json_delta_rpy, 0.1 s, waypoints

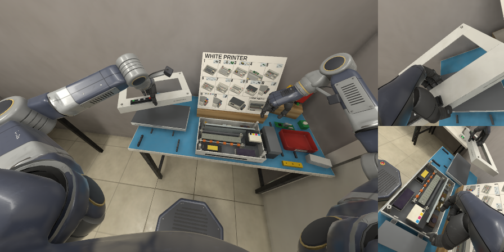R 531 -297 1009, -1 -11 -99, 0 99 -11, 35, tips 15 12 124, 15 81 125, 7 44 74, -10 40 65, -22 39 59. L 542 238 1034, 4 -5 -100, -93 -37 -2, 46, tips 16 -16 124, 21 -77 125, 4 -76 125, -13 -79 121, -28 -74 109. Base. Camera 108 11 1431, 59 9 -80, 15 -99 0

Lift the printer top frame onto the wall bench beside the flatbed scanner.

{"right": {"position": {"x": -0.5, "y": -1.2, "z": -0.2}, "rotation": {"roll": 0.1, "pitch": -0.7, "yaw": -0.5}, "thumb": {"thumb_x": 0.1, "thumb_y": -0.1, "thumb_z": 0.0}, "index": {"index_x": 0.0, "index_y": 0.2, "index_z": 0.0}, "middle": {"middle_x": 0.0, "middle_y": 0.0, "middle_z": 0.1}, "ring": {"ring_x": 0.0, "ring_y": 0.0, "ring_z": 0.2}, "little": {"little_x": 0.6, "little_y": -0.2, "little_z": -0.8}}, "left": {"position": {"x": 1.5, "y": 3.0, "z": -74.2}, "rotation": {"roll": 0.5, "pitch": -0.7, "yaw": -3.8}, "grip": 0.33, "thumb": {"thumb_x": 0.7, "thumb_y": -19.6, "thumb_z": -3.2}, "index": {"index_x": 0.0, "index_y": 11.6, "index_z": -1.9}, "middle": {"middle_x": 0.2, "middle_y": 4.4, "middle_z": -1.2}, "ring": {"ring_x": 0.2, "ring_y": 2.9, "ring_z": -0.2}, "little": {"little_x": -0.1, "little_y": -0.3, "little_z": 0.2}}, "base": {"forward": 0.6, "left": -0.4, "turn_left": 0.0}}
